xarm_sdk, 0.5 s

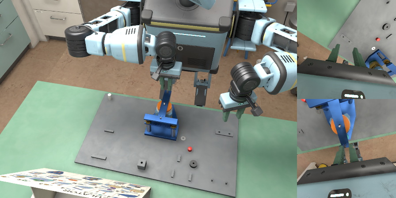R 343 -37 1058, 1 1 -100, -1 -100 -1, 17. L 430 224 1045, -1 0 -100, 44 -90 -1, 41. Base. Camera 1042 96 1843, -61 -18 -77, -23 97 -5
right.set_servo_cartesian([343.2, -37.0, 1058.4, -179.6, -0.5, -0.5])
right.set_gripper_position(128)
left.set_servo_cartesian([430.1, 223.8, 1044.6, -179.6, 0.7, 25.9])
left.set_gripper_position(320)
base.move(0.0, 0.0, 0.0)

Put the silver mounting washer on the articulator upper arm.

right.set_servo_cartesian([365.8, -138.2, 1073.3, -179.8, -0.6, 2.6])
left.set_servo_cartesian([462.4, 127.0, 976.0, -179.7, 0.3, 73.6])
left.set_gripper_position(290)
base.move(0.1, 0.0, 0.0)
